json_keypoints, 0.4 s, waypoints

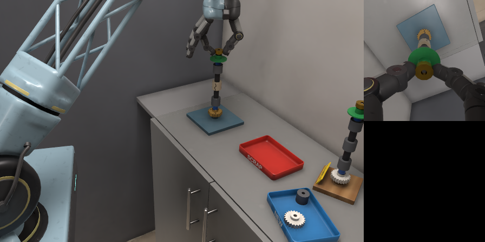R 620 603 1074, 0 1 -100, -98 20 0, 21, tips 0 -24 175, 30 95 177, 0 21 178, -30 95 177. Camera 276 -498 1514, 17 83 -53, 98 -20 1
{"arm": {"points": [619.7, 602.4, 1193.6, 640.2, 599.0, 1073.6, 599.8, 607.3, 1073.6], "thumb": [0.0, -23.9, 175.4], "index": [30.3, 94.6, 176.7], "middle": [0.0, 20.7, 177.7], "ring": [-30.3, 94.6, 176.7]}}

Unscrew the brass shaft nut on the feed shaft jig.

{"arm": {"points": [619.3, 601.4, 1194.4, 631.8, 607.7, 1074.5, 607.4, 598.0, 1074.3], "thumb": [0.0, -18.4, 173.5], "index": [30.3, 93.6, 176.9], "middle": [0.0, 9.9, 174.0], "ring": [-30.3, 93.8, 176.6]}}
